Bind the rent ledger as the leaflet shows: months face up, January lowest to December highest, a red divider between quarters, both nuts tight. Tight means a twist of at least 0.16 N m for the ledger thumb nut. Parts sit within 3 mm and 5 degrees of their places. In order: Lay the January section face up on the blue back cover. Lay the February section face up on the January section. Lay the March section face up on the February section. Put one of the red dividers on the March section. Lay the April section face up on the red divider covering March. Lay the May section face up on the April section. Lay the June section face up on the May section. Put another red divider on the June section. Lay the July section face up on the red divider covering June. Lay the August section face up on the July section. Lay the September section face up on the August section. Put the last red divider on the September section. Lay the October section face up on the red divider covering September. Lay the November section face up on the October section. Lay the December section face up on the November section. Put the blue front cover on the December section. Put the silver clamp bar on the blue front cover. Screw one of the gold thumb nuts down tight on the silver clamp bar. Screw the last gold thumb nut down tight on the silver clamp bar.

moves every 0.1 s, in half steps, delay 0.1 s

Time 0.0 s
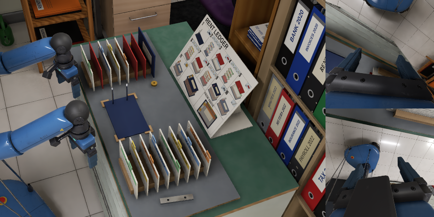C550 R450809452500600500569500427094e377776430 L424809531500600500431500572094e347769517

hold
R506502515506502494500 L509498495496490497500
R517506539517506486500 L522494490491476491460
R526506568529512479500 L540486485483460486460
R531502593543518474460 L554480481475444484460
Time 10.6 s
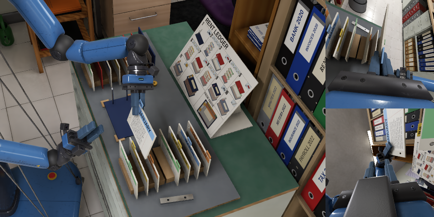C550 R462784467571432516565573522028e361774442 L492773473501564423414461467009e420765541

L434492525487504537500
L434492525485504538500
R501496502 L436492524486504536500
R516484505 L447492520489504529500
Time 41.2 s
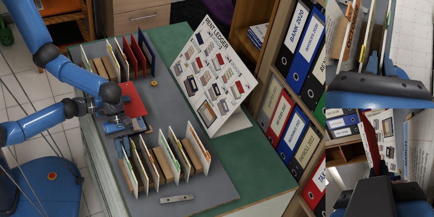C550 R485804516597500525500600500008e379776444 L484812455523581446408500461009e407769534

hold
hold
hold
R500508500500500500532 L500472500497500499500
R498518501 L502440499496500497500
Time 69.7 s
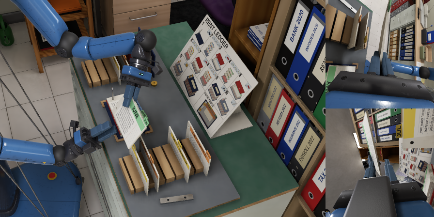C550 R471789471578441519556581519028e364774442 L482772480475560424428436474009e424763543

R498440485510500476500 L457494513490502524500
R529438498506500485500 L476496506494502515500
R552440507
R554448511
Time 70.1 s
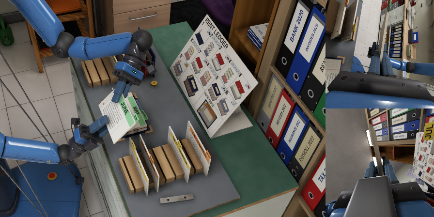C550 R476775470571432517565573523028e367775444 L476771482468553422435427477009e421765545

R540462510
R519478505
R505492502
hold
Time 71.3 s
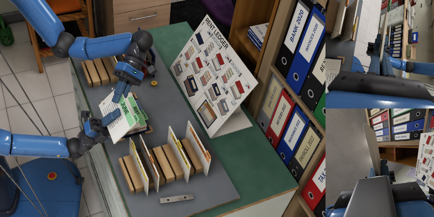C550 R481770471571431517565572523009e370775445 L476771482468553422435427477009e421765545

R500500500
hold
R497502499 L502496503
R485514502499500503500 L515486515499500498500
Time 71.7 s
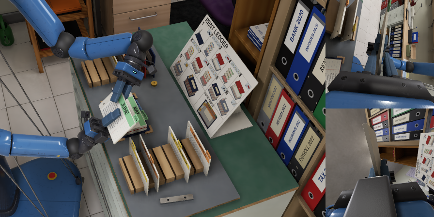C550 R481770471571431517565573523009e370775445 L477771482468553422435427477022e421765545

R474530507498500505500 L530478534500498496500
R479538528495502516500 L540494560502496483500
R493538552491502525500 L545518585502494471500
R500532566490500531500 L540532597505494468500
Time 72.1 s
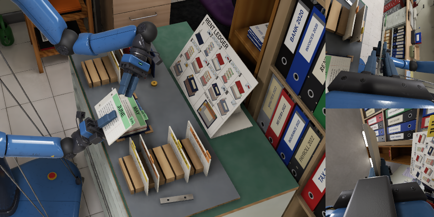C550 R478778477578441518556580519009e366775441 L485771494477557421427436475022e424764550

R501532568488500532500 L535536600506494467500
R501532568488500532500 L530536602509494467500
R502534565488500532500 L524536604512494468500
R501534564488500532500 L518536602513494470500
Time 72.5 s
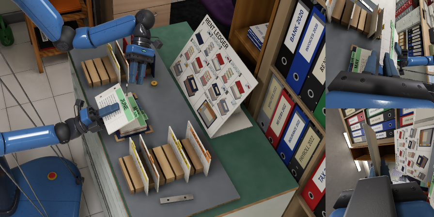C550 R478785492590463522535593512009e366774436 L492779517496565424415458468022e419766557

R499534564488498532500 L512536603516496471500
R500534566489500534500 L507534606517498472500
R502532565490500531500 L501532607518498474500
R510536563491500528500 L493532607520500475500
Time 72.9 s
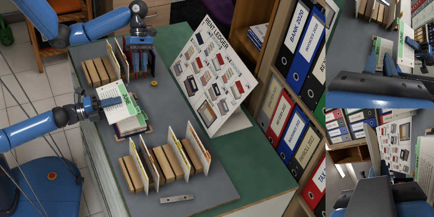C550 R479793506596487524512599504009e371775436 L494786540512573433409480462022e413769563

R520538555490500524500 L490530604521500477500
R530534541494500515500 L489524586520500482500
R532526524 L490518563515500487500
R521514509499500503500 L493510532
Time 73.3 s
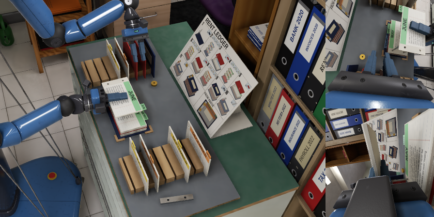C550 R485801516597499524501600500009e378776443 L491792560524579443408500461022e407771566

hold
L500498500
hold
hold
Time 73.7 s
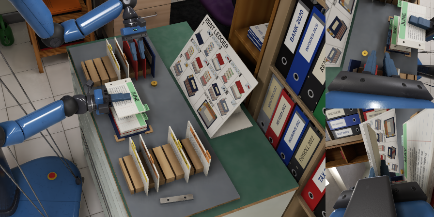C550 R485801516597500524500600500009e379776444 L491792561524579444408500461022e407771566

hold
hold
R500500500 L500500500
hold
hold
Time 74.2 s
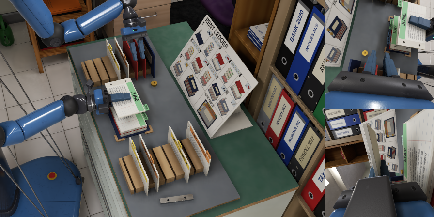C550 R485801516597500524500600500009e379776444 L491792561523579444408500461022e407771566

R504500495500498500500 L495518507
R509500492 L493538516502500499500
R508500493500498500500 L489558522
L490566526
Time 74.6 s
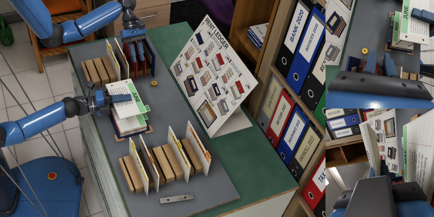C550 R487801515597500525500600500009e379776444 L490800564524579444408500461022e404772566

R500502500 L490562524501500502500
R498504501 L492546518503500501478
R498506501 L494524510
R500506500
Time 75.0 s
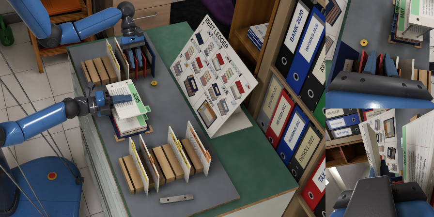C550 R487802515597500526500600500009e379776444 L488810568523580445408500461014e403772567

R500508500
R499510498
hold
hold
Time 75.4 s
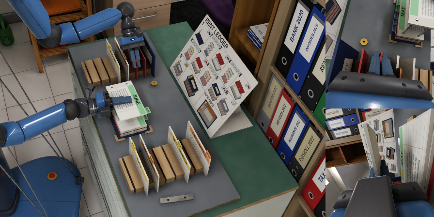C550 R487804514597500526500600500009e379776444 L488810568523580445408500461008e403772566

hold
R500506500500500500513
R500516500
R500522500
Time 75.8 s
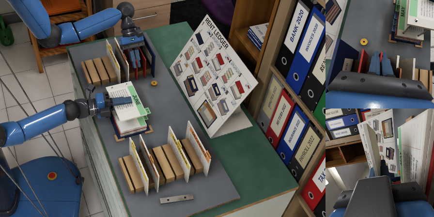C550 R487806514597500526500600500012e380776445 L488810568523580445408500461008e403772566

R500526500
R500526500
R500524500
R501518497
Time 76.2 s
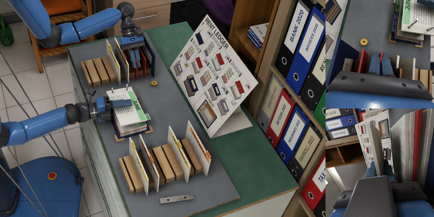C550 R487812515597500526500600500022e381776447 L488810568523580445408500461008e403772566

R504510491 L501496497
R514504467 L505478488
R526502440 L510454476498500501500
R534500421 L516432459497500499500
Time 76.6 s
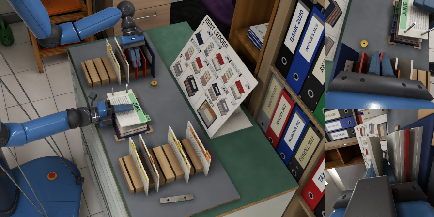C550 R490813508597500526500600500022e380776446 L489805565523580445408500461008e403772566

R535500414 L523418446
R533498420502500499500 L525414442
R527498430502500499506 L524414441497500499500
R499486450 L521414440496500500500
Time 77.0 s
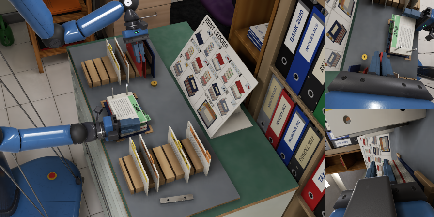C550 R497813490597500526500600500022e376776445 L494787553524579444408500461008e409770564

R468472472501500497500 L517420433495502503500
R448464488503498485500 L502442418489500513500
R439460497509496472500 L486466402483498523500
R440460504511492466500 L477482394481498527500
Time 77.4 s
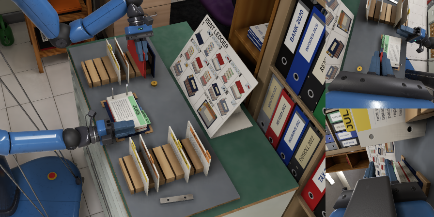C550 R487806487596489527510599503028e367775440 L495774535517577438409488461008e416768561

R445464508512492464500 L474488393479498528500
R446468510512492464500 L473492394478498531500
R446466510512492464500 L473492394478498531500
R446466510512492464500 L473490394478498531500
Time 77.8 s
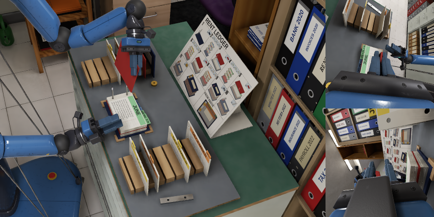C550 R475798488587462531535593513028e366774439 L489772511502568427415463463008e417768555

R445466508512492464500 L472490392478498531500
R443466509512492464500 L473490394477496529500
R445466508510494465500 L475490397477496529500
R458458512508494466500 L479492413482498526500
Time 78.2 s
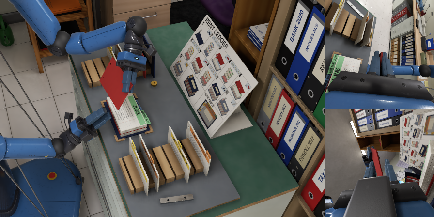C550 R463791490573439531557579522028e369775439 L483770488489554417427439470008e416768549

R479446516508494470500 L485494437487498518500
R514438524506496483500 L493498467491498509500
R541436528 L498500492
R546442525501500497500
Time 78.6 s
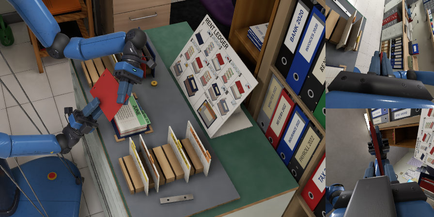C550 R465778494563428530566570527028e372776441 L481769479485548414433431473008e416767547

R536456519
R519476510
hold
hold
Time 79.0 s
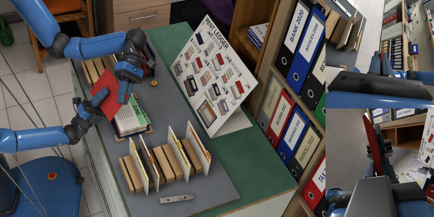C550 R470772497562428530567569527028e374776443 L481769480485548413433431473008e416767547

R500500500500500500472
hold
hold
hold
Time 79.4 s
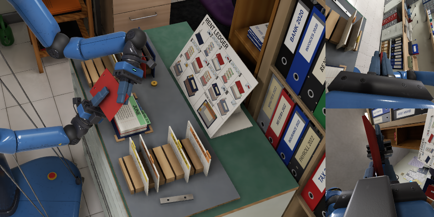C550 R470772497562428530567569527023e374776443 L481769480485548413433431473008e416767547

hold
hold
L499500498500500500514
hold
hold
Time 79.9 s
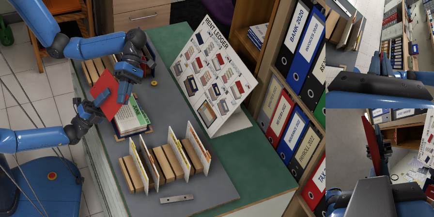C550 R470773497562428530567569527008e374776443 L481769479485548414433431473008e416767547

hold
hold
hold
R497502499 L501496502
R488518495499500503500 L513486511502500499500
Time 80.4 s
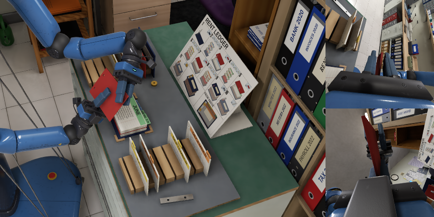C550 R470773497562428530567569527008e374776443 L481769479485548414433431473022e416767547

R480534493498502508500 L525482516506500494500
R491536505494504517500 L529510491513498486500
R508532518491506528500 L526542460520496478500
R515528523491508533500 L519556448523498471500
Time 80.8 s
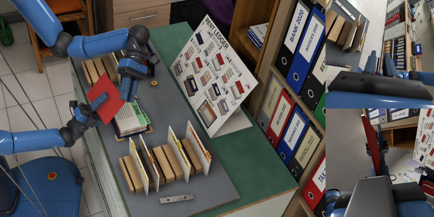C550 R468779498570435531560576524008e371775440 L486770479490555417429438468022e419766544

R516528525489508534500 L516554450523500471500
R517528527489508534500 L515550457523500471500
R517528527489508534500 L513546463522502469500
R516530528489506534500 L511542466522504469500
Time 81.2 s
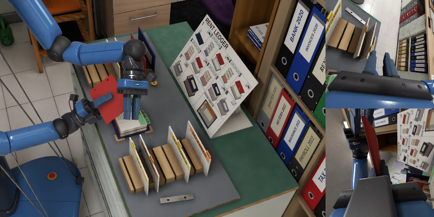C550 R472786503585457530540590514008e370775436 L490781468503569427417461459022e417766539

R515530526491506533500 L510538469522504469500
R515528523491508533500 L508534470520506470500
R516530525489508534500 L507528471519506473500
R523534528491506533500 L505520476517506477500
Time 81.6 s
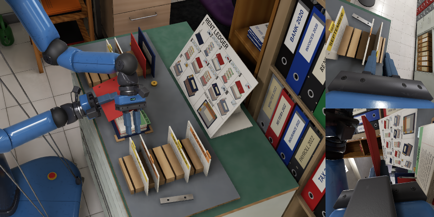C550 R476792509595482527517598505008e372775436 L492790462517577439410487459022e415766534

R530536529492506527500 L503514485511504482500
R537534525494504517500 L502508495506502490500
R537526521
R522514511499500503500
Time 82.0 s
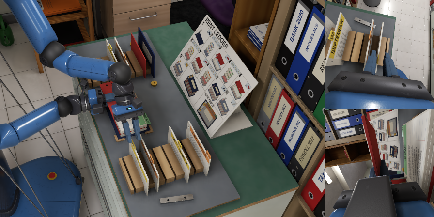C550 R483800515597499524501600500008e378776442 L493792459524579444408500461022e413766533

R505504502
L499498498
hold
hold
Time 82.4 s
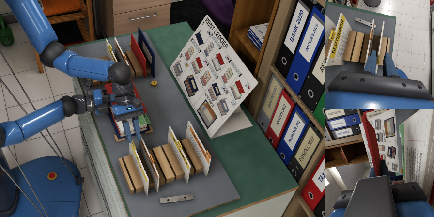C550 R485801515597500524500600500008e378776443 L493792459524579444408500461022e414766533

hold
R504502503 L501520502
R506504503 L500542500503500501500
L498562501
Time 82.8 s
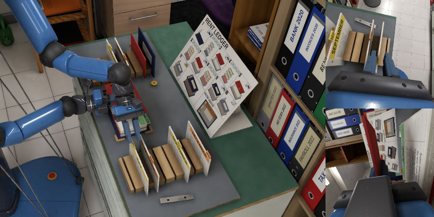C550 R485801516597500524500600500008e379776444 L493795459523580444408500461022e413766533

R500504500 L498572501504500503500
R499506498 L498566501504500503500
R500508500 L500548500503500501478
R500508500 L500528500502500499500
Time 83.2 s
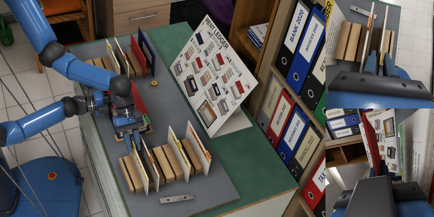C550 R485802516597500524500600500008e379776444 L493809459522581446408500461022e412767533

R498508501
R498506501
hold
hold
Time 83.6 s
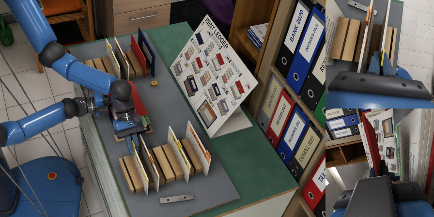C550 R485804516597500524500600500008e379776444 L493812459523582447408500461009e412767533

hold
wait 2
R500506500500500500514 L500470500497500499500
R500512500 L499440498495500498500
R500518500 L499414498494500497500
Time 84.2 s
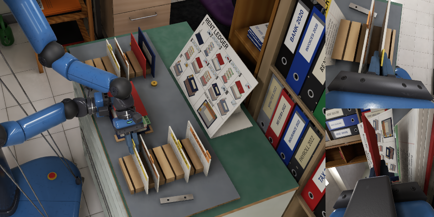C550 R485806516597500524500600500008e380776445 L493805459523580445408500461009e412767533

R500522500 L500398500494500497500
R498524501 L500388500492500498500
R499522498 L499392503491502500500
R501514497 L496418518489502513500
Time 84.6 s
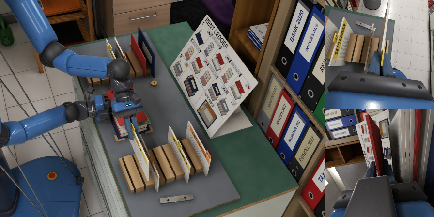C550 R485810516597500524500600500022e381776446 L493782459524577441408499462009e415765533

R504508491 L494448533485502527500
R517504465 L492472543485502534500
R528502436 L491488546487504537500
R535500419 L491494546487504537500
